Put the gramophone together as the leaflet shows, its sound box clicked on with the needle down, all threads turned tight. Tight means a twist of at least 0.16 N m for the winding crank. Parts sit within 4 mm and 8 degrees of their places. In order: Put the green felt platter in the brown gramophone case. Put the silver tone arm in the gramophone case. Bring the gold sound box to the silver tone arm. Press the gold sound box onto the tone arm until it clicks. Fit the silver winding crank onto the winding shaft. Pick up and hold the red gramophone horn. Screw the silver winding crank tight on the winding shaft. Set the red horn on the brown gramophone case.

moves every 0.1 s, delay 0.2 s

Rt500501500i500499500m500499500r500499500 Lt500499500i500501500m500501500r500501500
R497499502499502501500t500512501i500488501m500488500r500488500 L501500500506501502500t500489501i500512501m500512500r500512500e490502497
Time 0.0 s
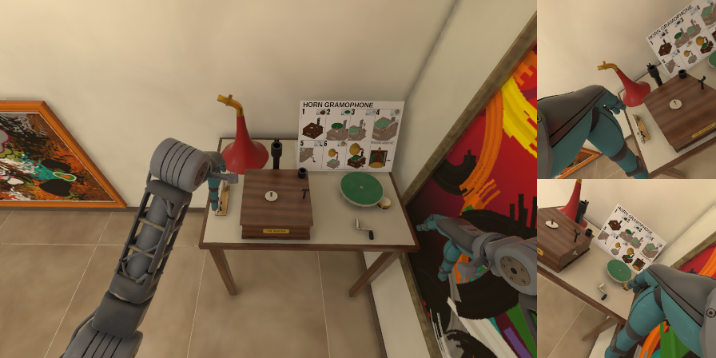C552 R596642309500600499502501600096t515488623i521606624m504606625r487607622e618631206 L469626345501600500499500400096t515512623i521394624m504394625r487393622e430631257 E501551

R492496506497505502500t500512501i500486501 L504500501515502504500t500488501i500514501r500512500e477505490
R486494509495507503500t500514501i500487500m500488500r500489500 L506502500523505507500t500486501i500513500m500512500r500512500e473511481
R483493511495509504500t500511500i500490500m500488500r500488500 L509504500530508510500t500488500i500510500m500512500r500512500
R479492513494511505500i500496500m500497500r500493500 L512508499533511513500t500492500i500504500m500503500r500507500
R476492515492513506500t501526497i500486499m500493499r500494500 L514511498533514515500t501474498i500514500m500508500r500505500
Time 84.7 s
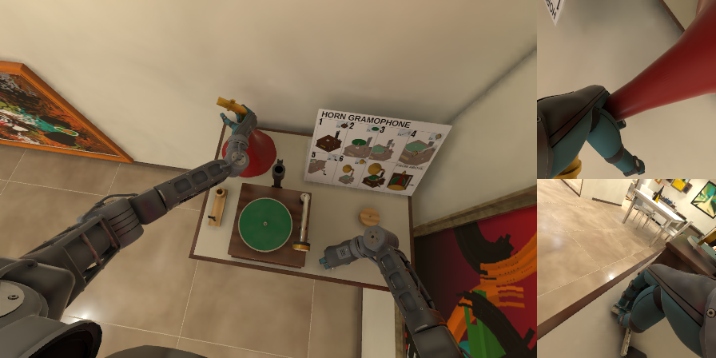C569 R558734262501600493402499479010t515534624i524559625m506560625r490541557e588638201 L477683385449512585415505448023t514502624i519465572m506464569r491466563e419637277 E524569

R498478504499515500500
R495488507499524500500m500490495r500501499
R494494509500529500500e504500480
R494495508500530500500
R494495508500530500500
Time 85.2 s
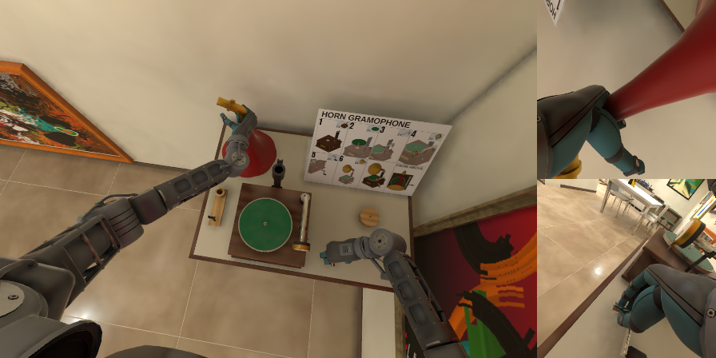C569 R557726265500600492401501512010t515534624i523559625m506559625r490543556e592637191 L477683385449512585415505448023t514502624i519465572m506464569r491466563e419637277 E524569

R493495509500530499500
R494496509499530499500
R494496509500531500500
R494496508500531500500
R494495508500530499500
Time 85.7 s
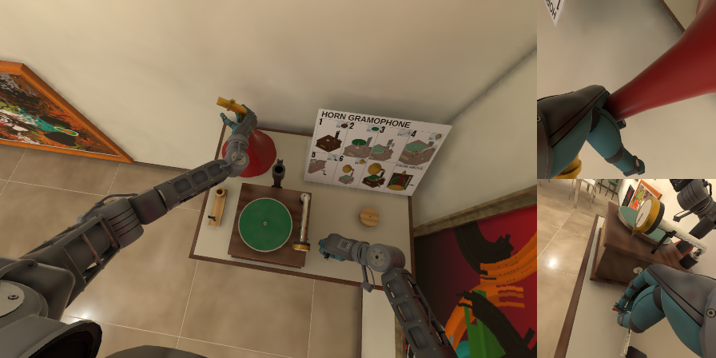C569 R553724269497600492419502559010t515534624i523559625m507559625r490543556e591638183 L477683385449512585415505448023t514502624i519465572m506464569r491466563e419637277 E524569

R494495508500530499500
R493496508500530500500e467513482
R493496508499530500500e457516483
R493496508499530499500
R494496507499528499500
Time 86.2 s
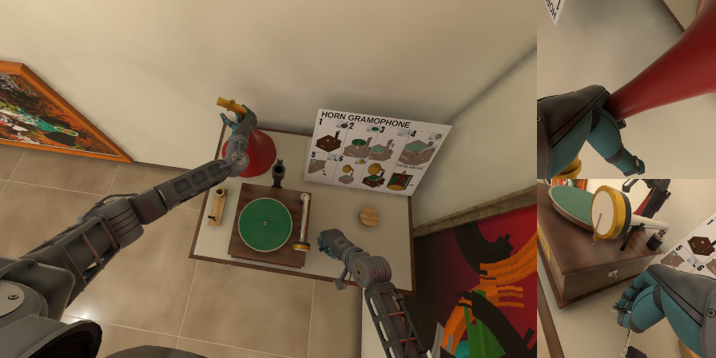C569 R549721275493600494469503595010t515534624i523559625m507559625r490543556e576644171 L477683385449512585415505448023t514502624i519465572m506464569r491466563e419637277 E524569

R495497507500526499500
R496497506500521499500e463505498
R496498504499516499500e480502501
R499499502499509499500e491501501
hold
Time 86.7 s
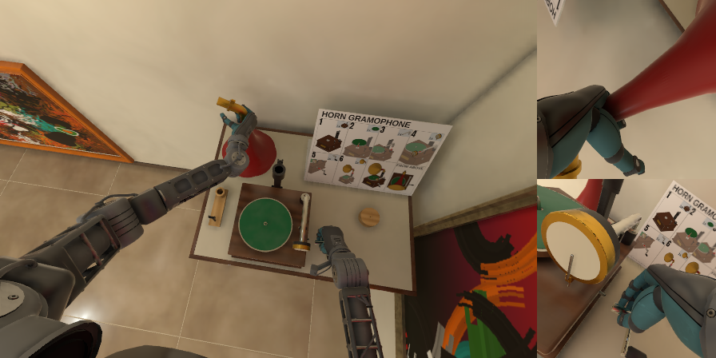C569 R547719278492600497510504599010t515534624i523559625m507559625r490543556e557648168 L476683385449512585415505448023t514502624i519465572m506464569r491466563e419637277 E524569

hold
hold
hold
R498499502498501500500e504501505
R497497503495501501500e508501510
R497497504494501501500e509501512
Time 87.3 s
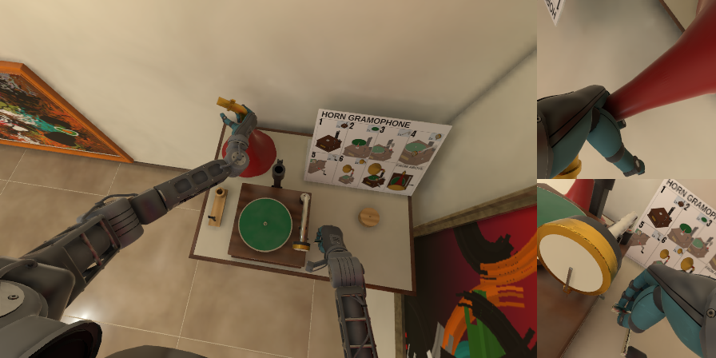C569 R546719278492600496515505599010t515534624i523559625m507559625r490543556e554649168 L477683385449512585415505448023t514502624i519465572m506464569r491466563e419637277 E524569

R496498502e505501509
R494500501498500500500
R494500500
R495500501e504500502
R495500501e508499502
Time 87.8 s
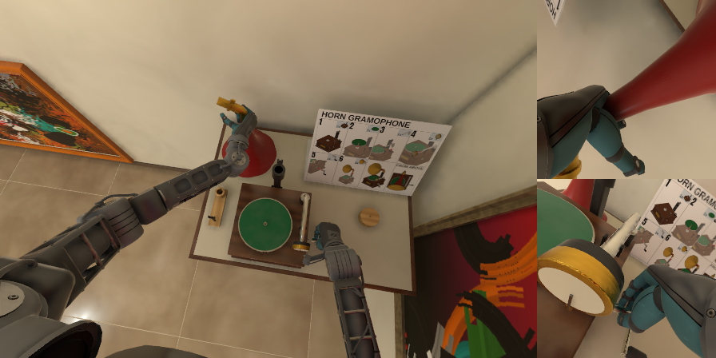C569 R544718279492599489517512598010t515534624i523559625m507559625r490543556e556649172 L477683385449512585415505448023t514502624i519465572m506464569r491466563e419637277 E524569

R496499501e508499503
R495500500
R497500500
R496500501
R496500501
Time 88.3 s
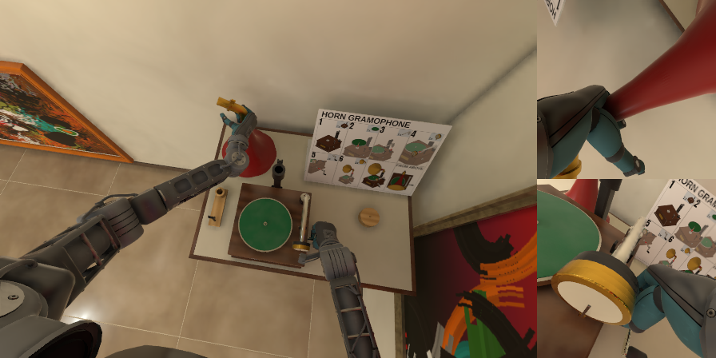C569 R541718280492599489517512598010t515534624i523559625m507559625r490543556e559649174 L477683385449512585415505448023t514502624i519465572m506464569r491466563e419637277 E524569

R496500500
R496500500
R496499501
R496500501
R495500501
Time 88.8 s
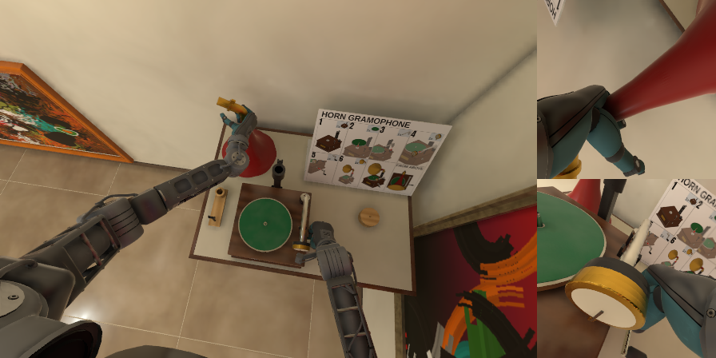C569 R539718280492599489516512598010t515534624i523559625m507559625r490543556e558649174 L477683385449512585415505448023t514502624i519465572m506464569r491466563e419637277 E524569

R500499500 L499500500500500500500
hold
R500500500
hold
hold
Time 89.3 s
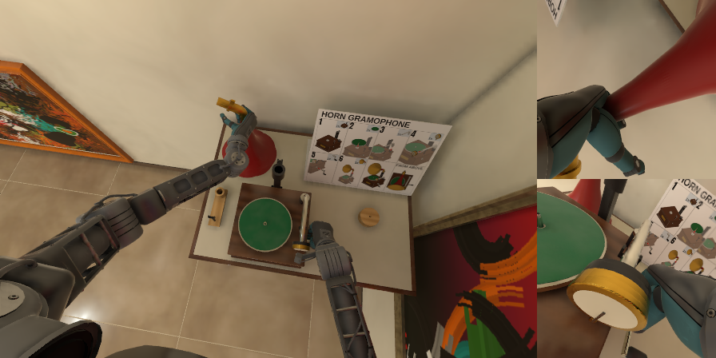C569 R539718280492599489517512598010t514534624i523559625m507559625r490543556e558649174 L476683385449512585415505448023t514502624i519465572m506464569r491466563e419637277 E524569

hold
R499500501495500501500
R499500503490500502500e508501518
R499501503486500503500e514500527
R500501504484500503500
R499501504482500503500e509498535
